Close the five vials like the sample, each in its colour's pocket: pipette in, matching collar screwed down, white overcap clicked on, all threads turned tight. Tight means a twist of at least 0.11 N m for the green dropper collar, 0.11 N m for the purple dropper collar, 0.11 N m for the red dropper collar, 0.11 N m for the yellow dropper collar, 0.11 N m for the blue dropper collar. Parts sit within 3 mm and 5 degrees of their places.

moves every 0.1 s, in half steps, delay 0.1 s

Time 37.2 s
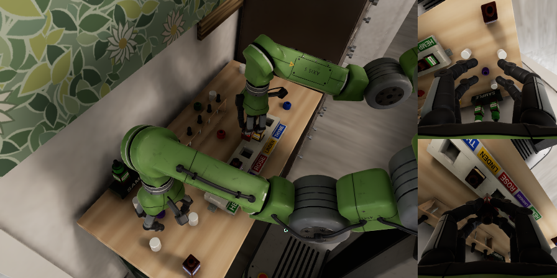C551 R534660390500600501522501402009t519488646i518512645m482511645r482489645e609611385 L478656320500600500418500443034t518525646i518475646m482475646r482525646e550615304

R502538477
R503520493
R502506499
hold
hold
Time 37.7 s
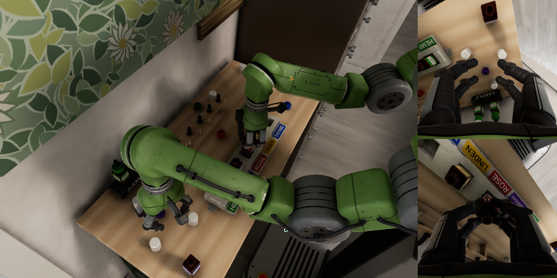C551 R534667385500600500522500402009t519488646i518512645m482511645r482489645e611614384 L478656320500600500418500443034t518525646i518475646m482475646r482525646e550615304

hold
R503508501499498503500
R503518501
R503524501499498503500
R503526501
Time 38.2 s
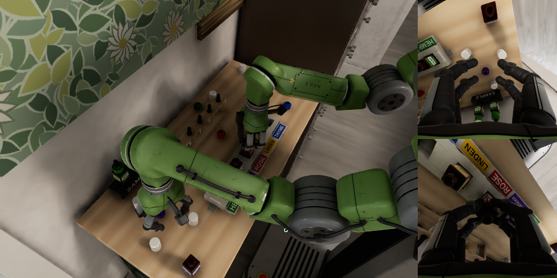C551 R534670385499600499523500403009t519488646i518512645m482511645r482489645e611615384 L478656320500600500418500443034t518525646i518475646m482475646r482525646e550615304

R503526498
R502522499
R503514501
hold
hold
